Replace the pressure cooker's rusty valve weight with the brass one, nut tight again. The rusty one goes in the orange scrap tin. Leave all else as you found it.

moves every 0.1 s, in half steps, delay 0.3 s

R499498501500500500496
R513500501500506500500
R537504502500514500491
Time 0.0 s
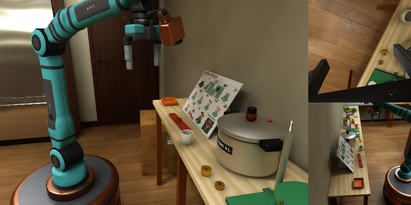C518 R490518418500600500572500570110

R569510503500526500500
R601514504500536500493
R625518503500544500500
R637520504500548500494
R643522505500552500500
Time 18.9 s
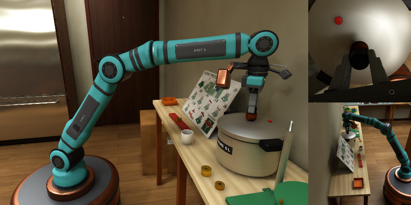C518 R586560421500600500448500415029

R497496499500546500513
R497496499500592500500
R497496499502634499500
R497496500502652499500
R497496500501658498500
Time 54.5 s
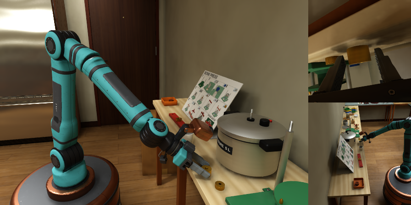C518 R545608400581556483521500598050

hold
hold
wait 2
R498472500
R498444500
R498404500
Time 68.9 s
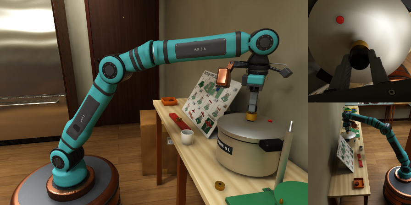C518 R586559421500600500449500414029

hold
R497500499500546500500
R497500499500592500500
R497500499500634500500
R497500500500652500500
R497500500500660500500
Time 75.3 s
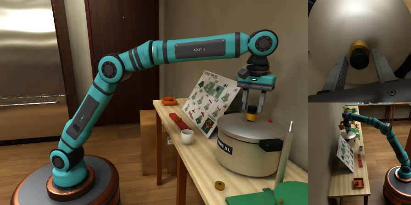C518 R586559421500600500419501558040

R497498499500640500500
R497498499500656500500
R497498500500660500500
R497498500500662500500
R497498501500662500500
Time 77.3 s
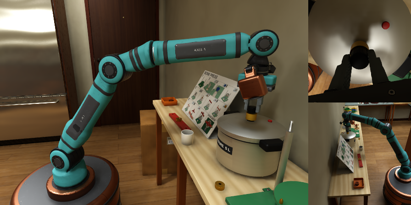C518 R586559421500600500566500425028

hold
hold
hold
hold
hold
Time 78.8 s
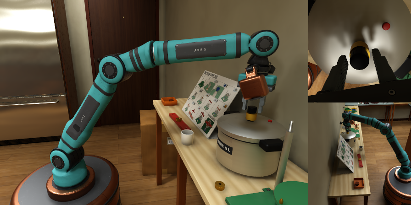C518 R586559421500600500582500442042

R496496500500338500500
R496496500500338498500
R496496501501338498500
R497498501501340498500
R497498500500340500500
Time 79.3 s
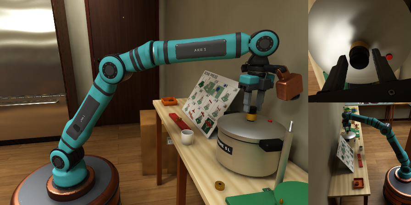C518 R586559421500600499591501542042

R497498500500340500500
R497496499500338500500
R496496501500338500500
R496496500500338500500
R496496501500338500500
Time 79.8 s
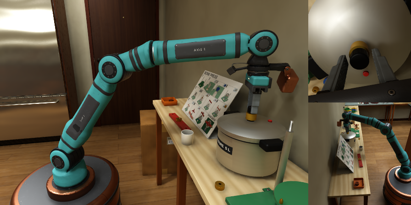C518 R586559421500600500509500600042

R498496499500338500500
R497496500500354500460
R497498500501432502460
R497498499501522502460
R497498499501600502500
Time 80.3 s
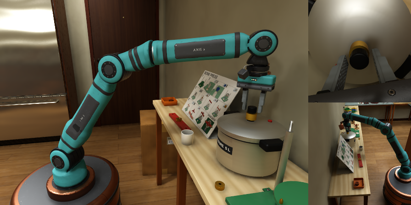C518 R586559421501600500418501558042

R497498499500640500500
R497498499500656500500
R497498500500660500500
R497498500500662500500
R497498501500662500500
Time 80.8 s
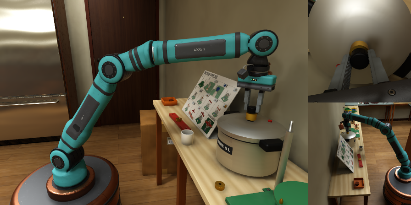C518 R586559421500600500434500575029

R498498500500662500500
R498498500502662500500
R498498500502662500500
R497498499501662497500
R497498500500662497500
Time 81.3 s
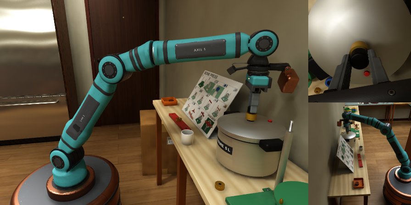C518 R586559421500600499532501595029

R497498500500662497500
R497498501501662498500
R498498499501662498500
R498498500500662498500
R498498500500662498500
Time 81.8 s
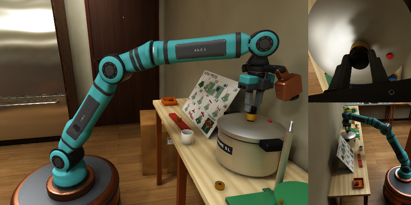C518 R586559421500600500598500519029

R497498499499660498500
R497498499499660498500
R497498500499662499500
R497498500498654499500
R496498498498616499500
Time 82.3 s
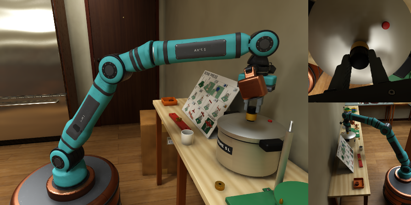C518 R586559421500600500566500425029

R496498499498570500500
hold
hold
hold
hold
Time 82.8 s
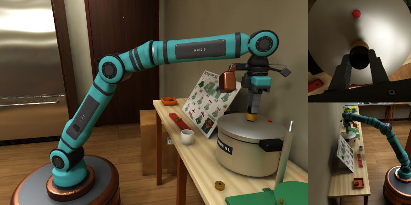C518 R586559421500600500492500400029

R496498500498454500513
R496498500498406500500
R498498500498366500500
R498496500500348500500
R498496500500342500500
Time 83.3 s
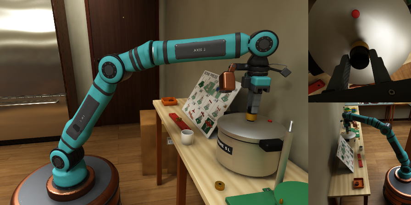C518 R586560421500600500498500400041

R497496501500338500500
R497496500498338499500
R497496500499338498500
R497496499499338498500
R496496499500338500500
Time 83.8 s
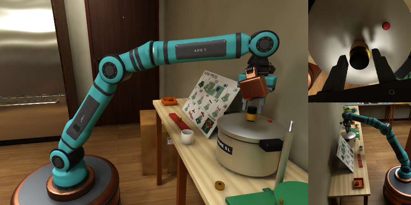C518 R586560421500600500582501442042

R496496500500338500500
R496496502500338500500
R497496501500338500500
R497496501501338498500
R497498500501340499500
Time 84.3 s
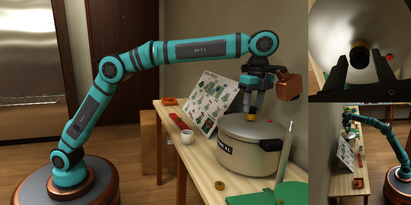C518 R586560421500600500591500542042

R497498500502340499500
R497498499500340500500
R498496498500338500500
R498496500500338500500
R496496499500338500500
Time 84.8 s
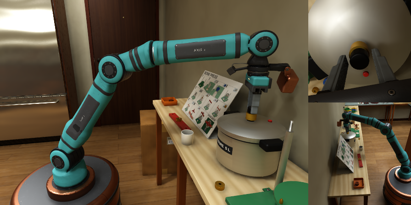C518 R586560421500600500509500600042

R496496500500338500500
R497496500500354500460
R497496500500430500460
R498498501500522500471
R498498501500600500500
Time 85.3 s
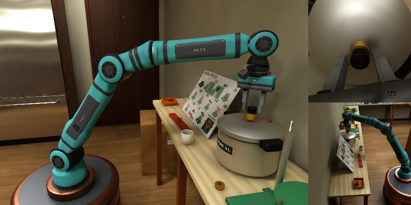C518 R586560421500600500418501558038

R498498501500640500500
R497498499500656500500
R497498500501660499500
R497498500501662498500
R498498499501662498500
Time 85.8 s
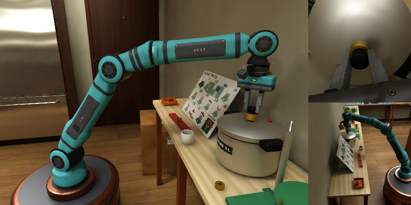C518 R586560421500600499434500575028

R498498500500662498500
R498498500500662498500
R498498500500662498500
R498498501499662498500
R497498500500662497500
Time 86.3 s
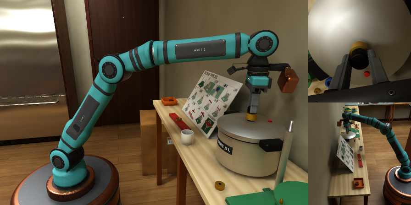C518 R586560421500600500532500595028

R498498499501660498500
R498498499501660498500
R498498499501662498500
R498498500500662498500
R498498498500662498500
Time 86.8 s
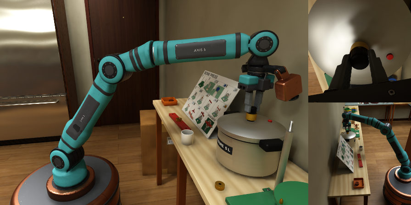C518 R586560421500600500598500520028

R497498499499662498500
R497498499499662498500
R497498500499662499500
R497498500498654499500
R496498498498614499500
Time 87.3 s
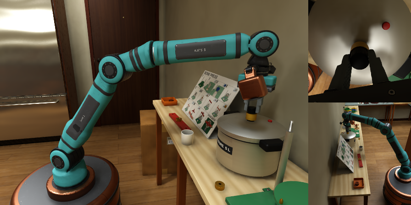C518 R586560421500600500566500425028

R496498499498570500500
hold
hold
hold
hold
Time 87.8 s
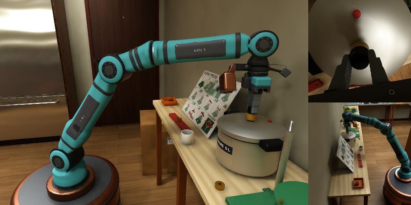C518 R586560421500600500493500400028

R496498500498454500514
R496498500498406500500
R498496500498364500500
R498496500500346500500
R498496500500342500500
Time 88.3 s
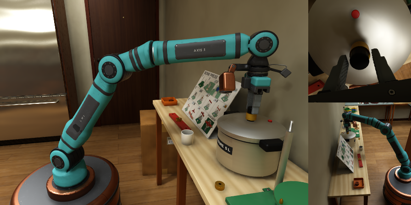C518 R586560421500600500498500400042

R497496501500340500500
R497496500500338500500
R497496500499338498500
R497496499499338498500
R496496499499338498500
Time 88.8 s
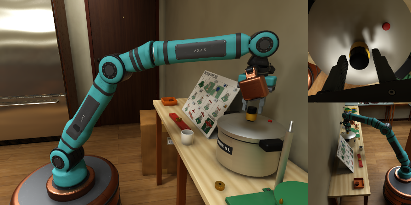C518 R586560421500600500582500442042

R496496500500338500500
R496498500500338500500
R497498501500338500500
R497496501500338500500
R497496500500338500500
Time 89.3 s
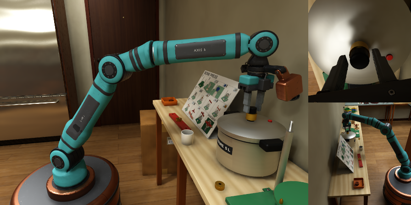C518 R586560421500600500591500542042

R497496500500340500500
R497496499500340500500
R498496500502340500500
R496496500502338500500
R496496499502338500500
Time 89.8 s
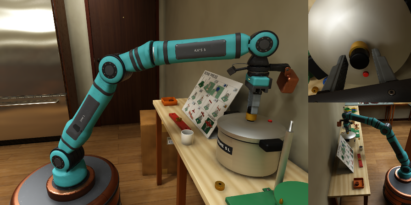C518 R586560421500600499509501600042

R498498499500338500500
R497496500500354500460
R497498500500430500460
R498498501500522500462
R497498499500600500500
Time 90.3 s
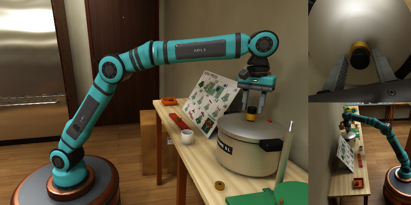C518 R586560421500600500418500558042

R497498499500642500500
R497498499500656500500
R497498500500662500500
R498498499500662500500
R498498499500662500500
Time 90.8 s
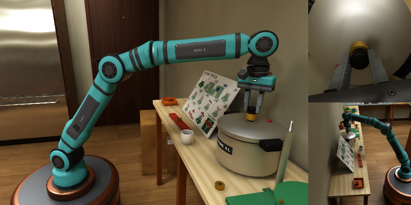C518 R586560421500600500434500575029

R498498500500662500500
R498498500500662498500
R498498500500662498500
R497498499499662498500
R497498500499662498500
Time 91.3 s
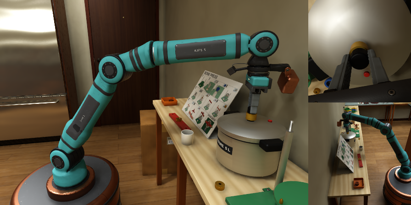C518 R586560421500600500532500595029

R498498499498662499500
R498498499499662497500
R498498499499660497500
R498498500500660498500
R498498500500660498500
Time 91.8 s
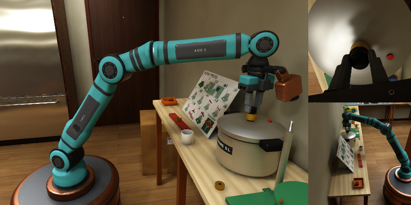C518 R586560421499600500598501520029

R498498501499662498500
R497498499499662498500
R499498499499662499500
R498498499498654499500
R498498499498616499500
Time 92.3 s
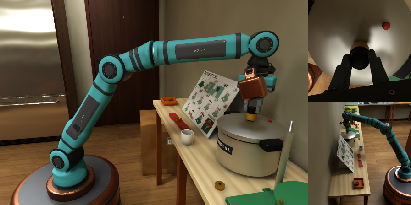C518 R586560421500600501567501425029

R498498500498570500500
hold
hold
hold
hold
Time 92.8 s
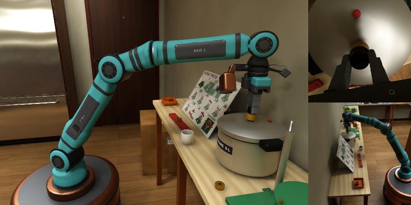C518 R586560421500600501493501400029

R498496500498454500513
R498496500498408500500
R498496500498368500500
R496496500498350500500
R496496499500344500500
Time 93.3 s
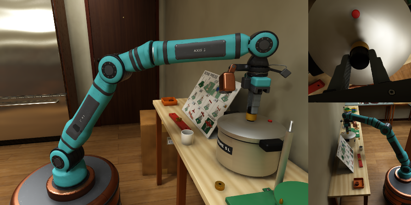C518 R586560421500600500498500400041

R496496500500342500500
R497496500500342500500
R497496500499342499500
R497496499499342498500
R497496499499342498500
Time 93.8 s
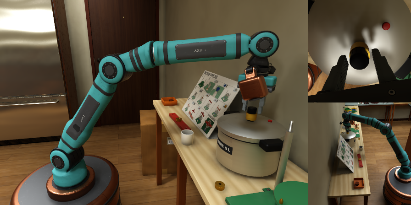C518 R586560421500600500581500441042

R496498500500342500500
R496498500500342500500
R496498501500342500500
R497496501500342500500
R497496500500342500500
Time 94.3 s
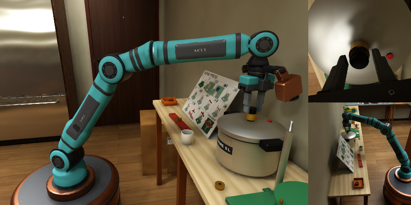C518 R586560421500600500592500538042

R497496500500342500500
R497496499500342500500
R496496501502342499500
R496496500502342500500
R498498500502342500500
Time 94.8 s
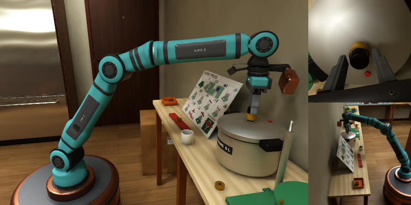C518 R586560421500600499515501599042

R498498499500342500500
R498498499500342500500
R497496500500342500500
R497496499500342500500
R497496499500342500500
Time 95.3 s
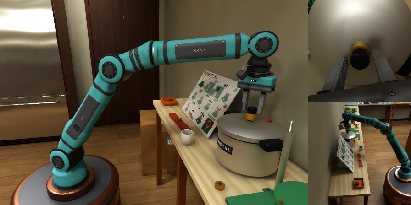C518 R586560421500600500424500565042

R496496501500342500500
R496496500500342500500
R496496501500358502460
R497496501499430502460
R497498500499518502460
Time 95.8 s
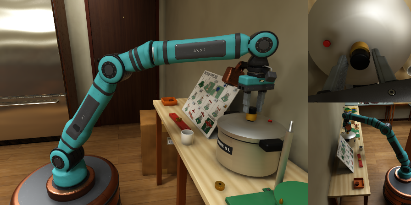C518 R586560421501600500405501468042

R497498500500590500500
R497498500500630500500
R497498501500644500500
R498498499500648500500
R498498500500648500500
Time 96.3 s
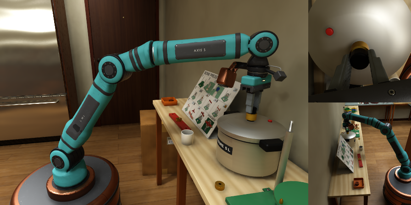C518 R586560421500600500413500451029

R498498500500648500500
R498498500500648500500
R497498499500648500500
R497498499500640500500
R497498500500630500500
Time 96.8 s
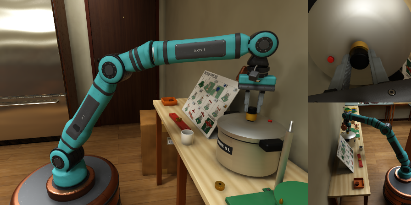C518 R586560421500600500410500543029

R497498500500622500500
R498498499500616500500
R498498499500614500500
R498498500500614498500
R498498500500616498500
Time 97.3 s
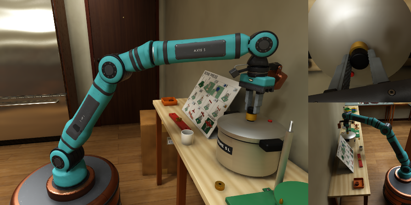C518 R586560421500600500475500597029

R498498500500618498500
R496498499500618500500
R496498500500612500500
R497498499500586500500
hold
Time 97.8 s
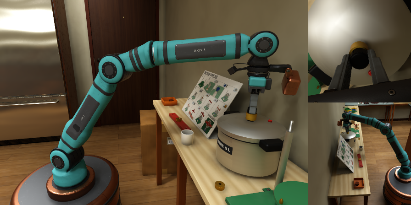C518 R586560421500600500545500589029

hold
R497498500500512500500
hold
hold
hold
